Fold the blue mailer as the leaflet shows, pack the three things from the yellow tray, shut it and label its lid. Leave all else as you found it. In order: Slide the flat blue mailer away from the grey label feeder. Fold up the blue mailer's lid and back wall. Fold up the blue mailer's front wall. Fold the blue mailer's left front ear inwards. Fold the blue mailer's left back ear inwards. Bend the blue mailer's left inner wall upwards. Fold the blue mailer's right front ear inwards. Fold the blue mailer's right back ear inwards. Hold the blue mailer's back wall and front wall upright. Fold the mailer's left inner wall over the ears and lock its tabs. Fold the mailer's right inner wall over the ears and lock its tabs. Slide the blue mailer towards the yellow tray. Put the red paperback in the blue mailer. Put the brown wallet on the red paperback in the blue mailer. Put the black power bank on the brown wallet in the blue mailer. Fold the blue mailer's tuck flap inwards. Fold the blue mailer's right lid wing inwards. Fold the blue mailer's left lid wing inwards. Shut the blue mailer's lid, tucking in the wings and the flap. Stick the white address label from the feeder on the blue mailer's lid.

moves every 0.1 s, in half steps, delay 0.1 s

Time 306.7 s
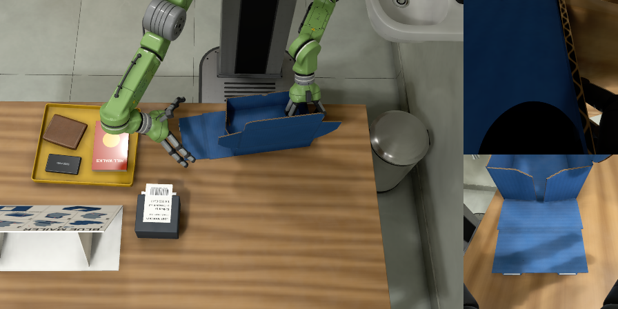C566 R482882436578562513516500401126t518399627i518602629m482603628r482398629e467819493 L573890447510581442599500516011t519516630i518490629m482490629r482515631e597843555

Lr500498499
hold
Lm500501500
Lt500494500i500499501m500503501r500499500
Lr500500501
Lt500499500i500500501m500499501r500499500
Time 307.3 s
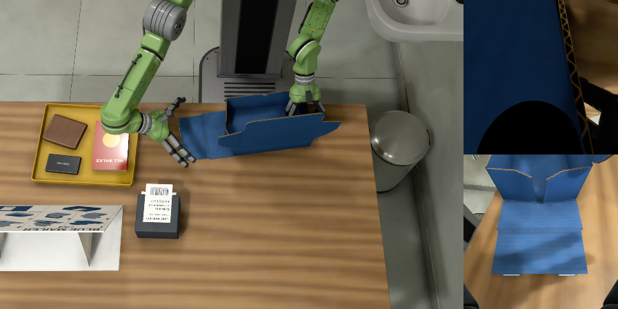C566 R482882436578562513516500401126t518399627i518602629m482603628r482398629e467819493 L574891447510581442599500516010t519515630i518490630m482490629r482515630e597843555

Lt500499499i500504498m500502498r500496498
Lt500497497i500508496m500506496r500493496
Lt500495497i500508495m500508495r500492496
Lm500507497
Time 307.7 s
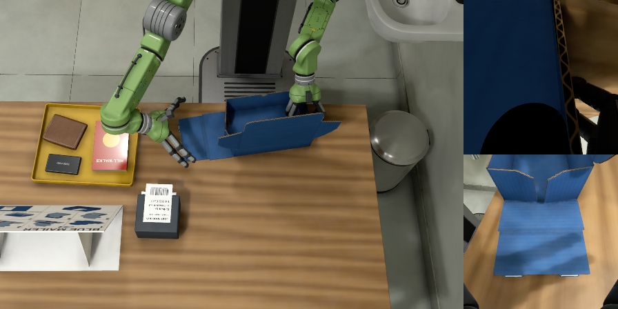C566 R482882436578562513516500401126t518399627i518602629m482603628r482398629e467819493 L574891447510581442599500516007t519513630i518491629m482491629r482513630e597843555

Li500506497m500506497r500494497
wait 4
L502502502
L502508502498500500500
L503514504
L503520504498502498500
